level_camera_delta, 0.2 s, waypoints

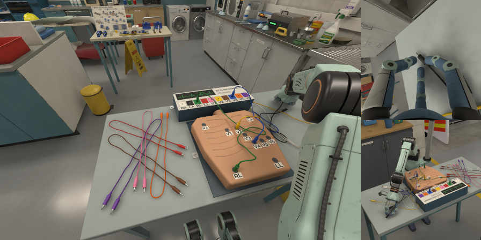R 589 457 614, 46 71 53, -47 70 -53, 20, tips 0 -18 147, 16 9 147, -16 9 147. Base. Head -13 46. Camera 484, 0 72 70, 100 0 0

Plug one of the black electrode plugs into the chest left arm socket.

R504511505500499499501t500500500i500500500m499500500 B500500500 E500500
